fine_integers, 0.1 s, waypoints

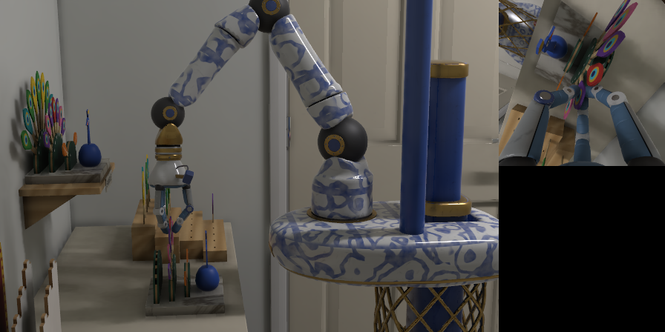R 454 35 934, 1 16 -99, 100 -1 1, 5, tips 0 -12 147, 8 6 147, -7 6 147. Base. Camera 386 1615 1394, -7 -98 -20, -100 7 -1
45356,3548,93404,-21542,-21340,-1828,455,0,-1163,14653,773,605,14650,-701,624,14653,0,0,0

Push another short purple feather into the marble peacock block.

45275,2335,95882,-21551,-21341,-1841,2110,0,-2363,14553,1773,1105,14650,-1801,1124,14653,-3,-24,-10
